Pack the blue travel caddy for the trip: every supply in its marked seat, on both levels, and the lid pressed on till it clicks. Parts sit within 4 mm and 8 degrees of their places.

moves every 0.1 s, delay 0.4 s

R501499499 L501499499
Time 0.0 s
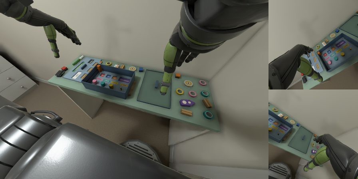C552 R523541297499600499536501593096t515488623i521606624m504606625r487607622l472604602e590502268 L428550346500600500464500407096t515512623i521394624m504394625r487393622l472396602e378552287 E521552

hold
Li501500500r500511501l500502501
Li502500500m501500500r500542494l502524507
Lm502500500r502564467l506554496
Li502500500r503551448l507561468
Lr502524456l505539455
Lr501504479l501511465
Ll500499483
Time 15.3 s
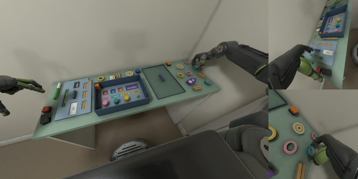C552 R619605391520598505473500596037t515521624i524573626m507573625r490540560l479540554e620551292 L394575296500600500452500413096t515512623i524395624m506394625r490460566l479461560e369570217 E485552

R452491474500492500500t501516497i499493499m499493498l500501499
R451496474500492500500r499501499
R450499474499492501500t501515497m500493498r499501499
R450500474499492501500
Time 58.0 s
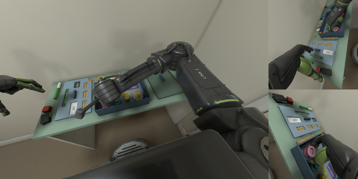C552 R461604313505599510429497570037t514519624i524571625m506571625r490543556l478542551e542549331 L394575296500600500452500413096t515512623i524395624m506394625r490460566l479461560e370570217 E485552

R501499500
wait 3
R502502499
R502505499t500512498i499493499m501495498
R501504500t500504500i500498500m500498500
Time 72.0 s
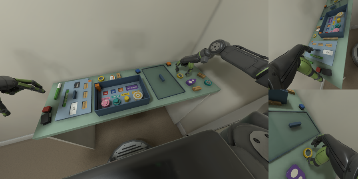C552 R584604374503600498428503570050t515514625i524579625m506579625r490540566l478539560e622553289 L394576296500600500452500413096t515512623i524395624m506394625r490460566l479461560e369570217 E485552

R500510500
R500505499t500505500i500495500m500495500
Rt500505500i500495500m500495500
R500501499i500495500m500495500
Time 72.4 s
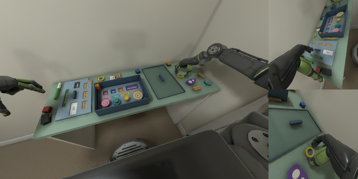C552 R584610374503600498429504570050t515514625i524579625m506579625r490540566l478539560e622554289 L394576296500600500452500413096t515512623i524395624m506394625r490460566l479461560e369570217 E485552

Rt500499500i500495500m500500499
Rt500505499i500498499m500498499r500500499l500500499
R501499499t500511498i499496499m500496499r500500497l500500498
R501491499t501517497i499494499m500493499l501500497
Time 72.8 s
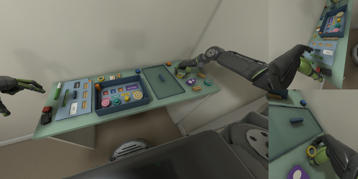C552 R584612374502600498429503570039t515519625i524574626m506573625r490540566l478539560e622555289 L394576296500600500452500413096t515512623i524395624m506394625r490460566l479461560e369570217 E485552

R500479500t501515497m500493498r500500497
R498464499t501515497i499492499m500492498r500500497l501501497
R494456497t501514497r500500497
R481460489500499500500r500500497l500500498
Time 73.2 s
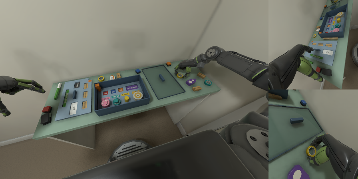C552 R585612374502600498429503570038t515520624i524573625m506573625r490540565l478539559e622555289 L394576296500600500452500413096t515512623i524395624m506394625r490460566l479461560e369570217 E485552

R467469481500497500500r500500497l500500498
R458481477500496500500
R454489475500496500500r500501497l500501498
R453494474500497500500
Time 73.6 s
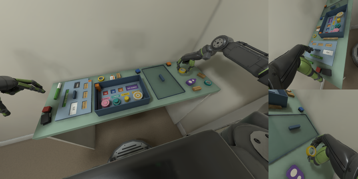C552 R583600373502600498428503570037t515521624i524573626m506572625r490540561l479540555e622553288 L394576296500600500452500413096t515512623i524395624m506394625r490460566l479461560e369570217 E485552

R453497474500497500500
R453499474499496500500r499501499l500501498
R453499473499496501500e494498513
R453499473500496501500e491498516
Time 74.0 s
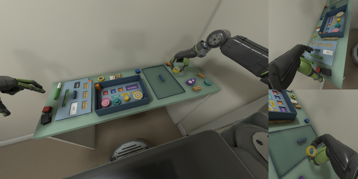C552 R565590363503600498425504566037t515521624i523573626m506572625r490541558l479541553e622552288 L394576296500600500452500413096t515512623i524395624m506394625r490460566l479461560e369570217 E485552

R454499474500496501500r500502499e489499519
R454500474500496500500e485500523
R453499474500496500500e482499527
R454500474500497501500e478499528
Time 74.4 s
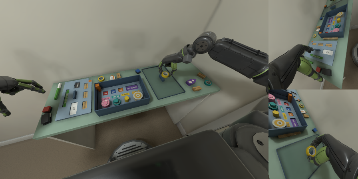C552 R545590352503600498422504562037t515521624i523573626m506572625r490542556l478542551e620552291 L394576296500600500452500412096t515512623i524395624m506394625r490460566l479461560e369571216 E485552

R454499474500497501500e475499529
R454500474500496501500e469499531
R454502474500496500500e465499532
R455505474500496500500e462500531
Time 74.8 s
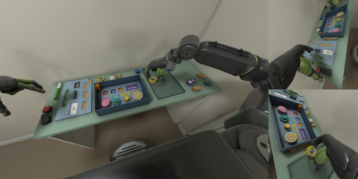C552 R525590341504600498418504557037t515521624i523573626m506572625r490543556l478542551e614551301 L394576296500600500452500413096t515512623i524395624m506394625r490460566l479461560e369570217 E485552

R457509475500496501500e460502528
R464514479
R474518484500498501500
R484519490
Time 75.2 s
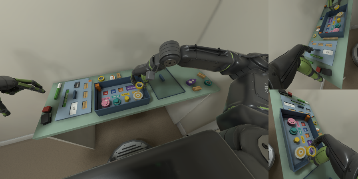C552 R505591330504600498415504553037t515521624i523573626m506572625r490543556l478542551e602551314 L394576296500600500452500413096t515512623i524395624m506394625r490460566l479461560e369570217 E485552

R493518494
R498512497
R500505499
R500502499
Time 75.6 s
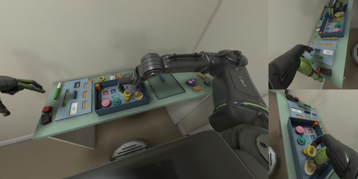C552 R491598322503600498413504550037t515521624i523573626m506572625r490543556l478542551e587553323 L394576296500600500452500413096t515512623i524395624m506394625r490460566l479461560e370570217 E485552

hold
hold
hold
hold
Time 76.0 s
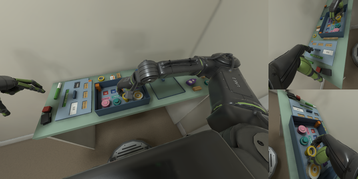C552 R489602321503600498413503550037t515521624i523573626m506572625r490543556l478542551e584557324 L394576296500600500452500413096t515512623i524395624m506394625r490460566l479461560e369570217 E485552

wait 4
R502499500
R503499500
hold
Rt502514497m500492497
hold
hold
R502501500
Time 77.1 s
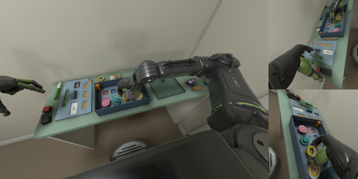C552 R489602321503600498413503550037t515521624i523573626m506572625r490543556l478542551e585557324 L394576296500600500452500413096t515512623i524395624m506394625r490460566l479461560e369570217 E485552

R502502499
R502503499
R502503500
R502503500
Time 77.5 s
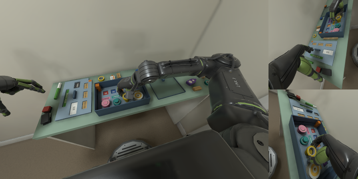C552 R489602321503600498413503550037t516520624i523573626m506571625r490543556l478542551e585557324 L394576296500600500452500413096t515512623i524395624m506394625r490460566l479461560e369570217 E485552

R501503500
R501502499
R501501499
hold
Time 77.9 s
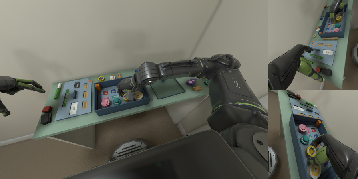C552 R490604321503600498413503550037t516520624i523573626m506571625r490543556l478542551e585558324 L394576296500600500452500413096t515512623i524395624m506394625r490460566l479461560e369570217 E485552

hold
hold
hold
Rt500515498
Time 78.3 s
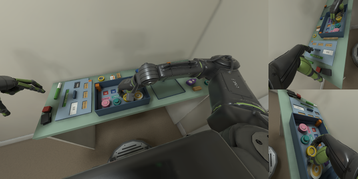C552 R490605321503600498413503550037t516520624i523573626m506571625r490543556l478542551e585558324 L394576296500600500452500413096t515512623i524395624m506394625r490460566l479461560e369570217 E485552

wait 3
R501504500
R501509499
R501511499
R501509499t500511498i500494499m500494499
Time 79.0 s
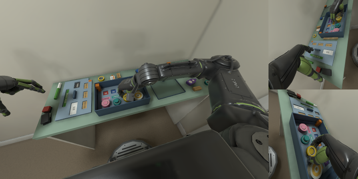C552 R490605321503600498413503550037t516520625i523573626m506571625r490543556l478542551e585558324 L394576296500600500452500413096t515512623i524395624m506394625r490460566l479461560e369570217 E485552

R501505500t500504500i500498500m500498500
R501502500t500499500i500501500m500501500
Rt500497500i499503500m500503500
R501497499t500495500i500505500m500505500
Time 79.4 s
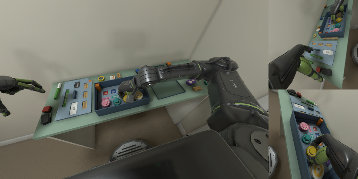C552 R490608321503600498413503550037t516520625i523573626m506572625r490543556l478542551e585560323 L394576296500600500452500413096t515512623i524395624m506394625r490460566l479461560e369570217 E485552

R501488499t500495500i500506500m500506500r500498504l500498504
R502477500t500497500i500504500m500504500l500499503
R506467502t500500499i500501500r500498507l501498506
R513462504500501500500t500504499i500499500m500499500r500499507l501499506e511474496
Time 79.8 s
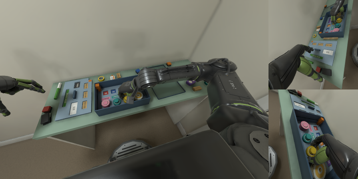C552 R490610321503600498413503550040t515518625i524574626m506573625r490543556l478542551e585561323 L394576296500600500452500413096t515512623i524395624m506394625r490460566l479461560e369570217 E485552

R528470509500504500500t500508499i500496500m500497500r500499505l501499504e526479487
R543481514500506500500t500501500i500499500m500499500r500500503l500500503
R550490516500507500500i500499500m500499500
R551494516500507500500l500500501
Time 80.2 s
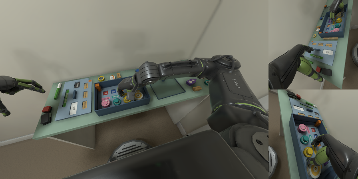C552 R491601321503600499413503550050t515514625i523579626m506579625r490541560l478540554e586557323 L394576296500600500452500413096t515512623i524395624m506394625r490460566l479461560e369570217 E485552

R551497516500507500500
R551498517500508500500
R551500517500508500500
R550500516500507500500
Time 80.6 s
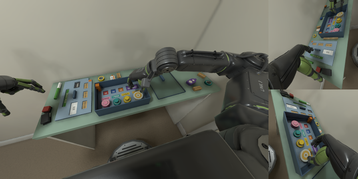C552 R504592326503600499417503555043t515519624i524577626m506577625r490540566l479539559e602551314 L394576296500600500452500413096t515512623i524395624m506394625r490460566l479461560e369570217 E485552

R550499517500507500500
R551499517500507500500
R551500517500508500500
R550500517501508500500
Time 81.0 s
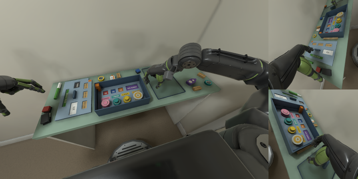C552 R528592334502600498424502565045t515517624i524577626m506577625r490541566l479539560e617552297 L394576296500600500452500413096t515512623i524395624m506394625r490460566l479461560e369570217 E485552

R550500517501507500500
R550499517500507500500
R550500517500507500500
R550501517500507500500
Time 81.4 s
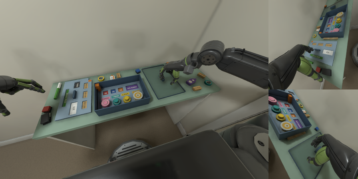C552 R547591340501600498430502572045t515517624i524577626m506577625r490541566l479539560e626551280 L394576296500600500452500413096t515512623i524395624m506394625r490460566l479461560e369570217 E485552

R550504517500508499500
R547508516501507499500e502502492
R544515514501506500500
R537519512501506500500
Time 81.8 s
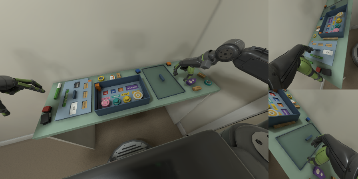C552 R570591349500600499440501580045t515517624i524577626m506577625r490541566l479539560e629550270 L394576296500600500452500413096t515512623i524395624m506394625r490460566l479461560e369570217 E485552

R524521508
R512520504500502500500
R504513502
R501506501
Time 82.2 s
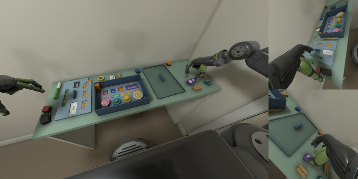C552 R591595355500600500448500585045t515517624i524577626m506577625r490541566l479539560e630549266 L394575296500600500451500413096t515512623i524395624m506394625r490460566l479461560e369570217 E485552

hold
hold
hold
hold
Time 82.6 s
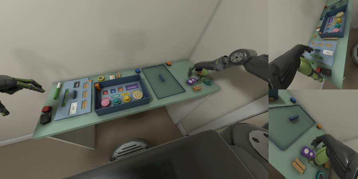C552 R598602358500600500451500587045t515517624i524577626m506577625r490541566l479539560e630549266 L394575296500600500452500413096t515512623i524395624m506394625r490460566l479461560e369570217 E485552

hold
hold
hold
R498499500
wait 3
R499506500
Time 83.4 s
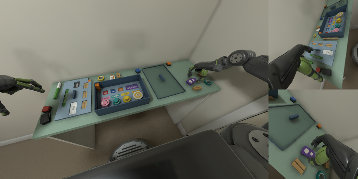C552 R598603358500600500452500587045t515517624i524577626m506577625r490541566l479539560e630549266 L394575296500600500452500413096t515512623i524395624m506394625r490460566l479461560e369570217 E485552

R500513500
R500515500
R500513500t500505500i500494500m500495500
R499509500
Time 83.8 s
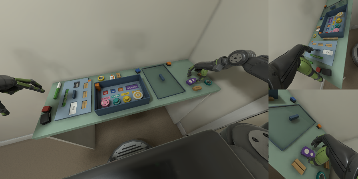C552 R598603358500600500452500588045t515517624i524577626m506577625r490541566l479539560e630549266 L394575296500600500452500413096t515512623i524395624m506394625r490460566l479461560e369570217 E485552

R499504501t500505500i500494500m500495500
R500501500t500504500i500494500m500495500
R500500500t500499500i500498500m500495500
Rt500503499i500497499m500499499
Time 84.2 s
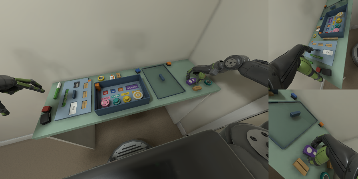C552 R598610358500600500452500588040t515519624i524574626m506574625r490541566l479539560e629549267 L394575296500600500452500413096t515512623i524395624m506394625r490460566l479461560e369570217 E485552

Rt501512497i499494498m500497498r500500498l500500498
Rt501521495i499491497m500494497r500500497l501500497
Rt502521495i499490497m499492497
R499495500m499491498r500500497l501501497
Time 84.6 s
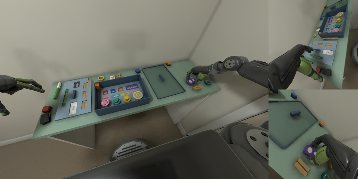C552 R598610358500600500452500588036t515519625i524570626m506570626r490541566l479539560e629549267 L394575296500600500452500413096t515512623i524395624m506394625r490460566l479461560e369570217 E485552

R499487500500502500500r500500497
R499484502500507500500i499490498l500500498
R497489503500513500500r500500497l500500498
R496494504500517500500
R496497505501520499500m500492497r500501497l500501498
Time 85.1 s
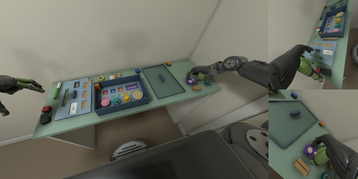C552 R598610358500600500452500587033t515522624i524569625m506570625r490540563l479540557e629549267 L394575296500600500452500413096t515512623i524395624m506394625r490460566l479461560e369570217 E485552

R495498505501520499500
R495499505500520500500
R495499505500520500500r500501498l500501498
R495499505500520500500
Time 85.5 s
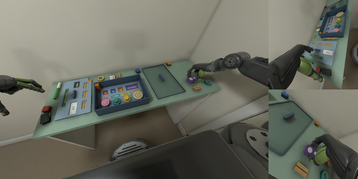C552 R597606359500600500464500593033t515522624i524570625m506570625r490540560l479540554e629549266 L394575296500600500452500413096t515512623i524395624m506394625r490460566l479461560e369570217 E485552

R496499505500520500500
R496499504500520500500r499501499
R496499504500520500500
R495499505500519500500
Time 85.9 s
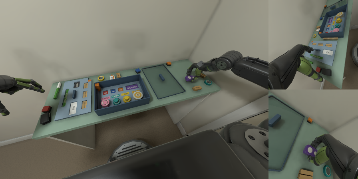C552 R595605361500600500496500600033t515522624i524569625m506570625r490541557l478541552e629549269 L394575296500600500452500413096t515512623i524395624m506394625r490460566l479461560e369570217 E485552

R495499505501519500500
R496499505501520500500e493502519
R496499504500520500500e493501521
R496500504500520500500e491501522
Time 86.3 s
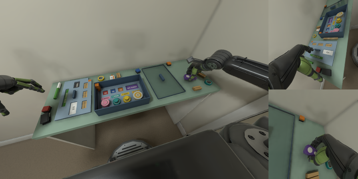C552 R594605363500600500526500597033t515522624i524569625m506570625r490542556l478542551e628551275 L394575296500600500452500413096t515512623i524395624m506394625r490460566l479461560e369570217 E485552

R496500505500520500500e490503523
R496500505500520500500e489503524
R496500504500519500500e488503522
R496501504500518500500e489501520
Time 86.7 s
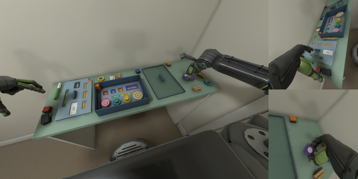C552 R592606365500600501549499587033t515522624i524569625m506570625r490543556l478542551e625553282 L394576296500600500452500413096t515512623i524395624m506394625r490460566l479461560e369570216 E485552

R496503503500516500500e489501518
R497506502500512499500e491505513
R498508501500508499500e494505509
R500509500
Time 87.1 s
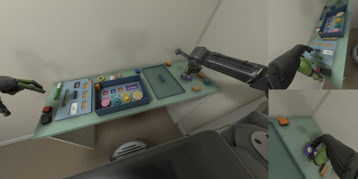C552 R590606367500600500573500569033t515522624i524569625m506570625r490543556l478542551e620554291 L394576296500600500451500413096t515512623i524395624m506394625r490460566l479461560e369570217 E485552

R500507500
hold
hold
hold
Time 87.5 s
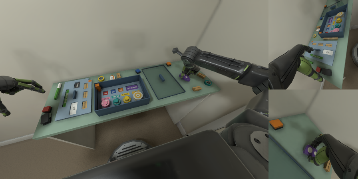C552 R589609368501600500586499551033t515522624i524569625m506570625r490543556l478542551e617555297 L394576296500600500452500413096t515512623i524395624m506394625r490460566l479461560e369570216 E485552

R500498499500500501500t501510498i499495499m500496499
Rt500501500i500499500m500499500
R501497500t500498500i500502500m500502500
R500496500t500496500i500504500m500504500
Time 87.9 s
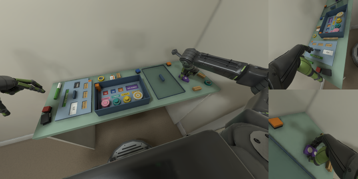C552 R589611368501600500586499550033t515522624i524569625m506570625r490543556l478542551e616555298 L394576296500600500452500413096t515512623i524395624m506394625r490460566l479461560e369570217 E485552

R500487499i500504500m500504500
R500479499t500501500i500501500m500501500r500500501
R501483499t500499500i500503500m500503500r500497503l500499501
R500491499500498500500i500503500r500498506l501498505
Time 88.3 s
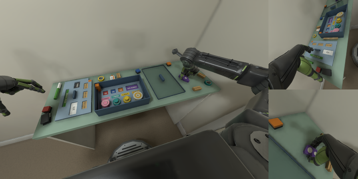C552 R589610369500600500586500550037t515519624i524571625m506571625r490543556l478542551e616555297 L394576296500600500452500413096t515512623i524395624m506394625r490460566l479461560e369570217 E485552

R500497499500490499500r500499504l500498504
R500499500500480500500r500500503l500500505
R501500499499468500500r500500502l500499504
R501500499499459500500l501499504
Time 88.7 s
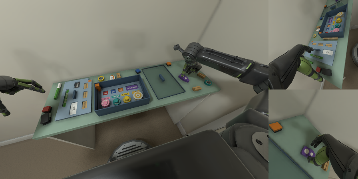C552 R589605368500600500586500550040t515519624i524574625m506574625r490542557l478542551e617554297 L394576296500600500452500413096t515512623i524395624m506394625r490460566l479461560e369570217 E485552

R500499499500454500500r500500502
R500499499500453501500r500500502
R500499499500454501500r500500502
R500499499500455501500r500500502
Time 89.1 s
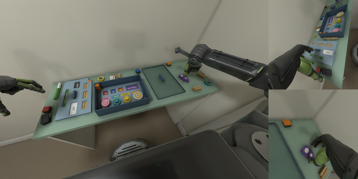C552 R589604368500600499563500578044t515517624i524577626m506576625r490540562l478539558e621553291 L394576296500600500452500413096t515512623i524395624m506394625r490460566l479461560e369570216 E485552

R500500500500458500500r500500502
R501500501500460500500
R501499501500461501500
R500499500500460501500
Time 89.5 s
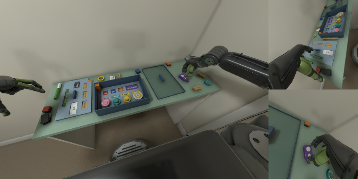C552 R589604368500600499500501600044t515517624i524577626m506576625r490540565l479539559e626552279 L394576296500600500452500413096t515512623i524395624m506394625r490460566l479461560e369570217 E485552

R499499500500458501500
R499499500500456500500e490503527
R499499500500454500500
R500499500500452500500
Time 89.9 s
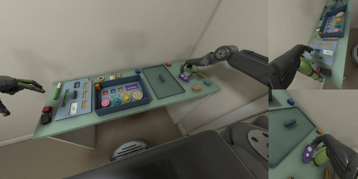C552 R589604368501600499444501583044t515517624i524577626m506576625r490540566l479539559e626552278 L394576296500600500452500413096t515512623i524395624m506394625r490460566l479461560e369570217 E485552

R500500499499452500500e474504543
R500499500499452500500
R499498500500455500500
R499499499500463499500
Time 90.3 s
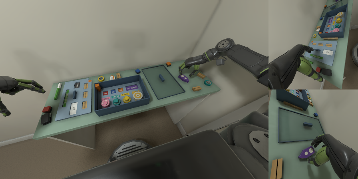C552 R589604368500600500405500531044t515517624i524577626m506576625r490540566l479539559e622554289 L394576296500600500452500413096t515512623i524395624m506394625r490460566l479461560e369570216 E485552

R500499499500474499500
R501499498503487501500
R501499498506495503500
R502499497508499504500
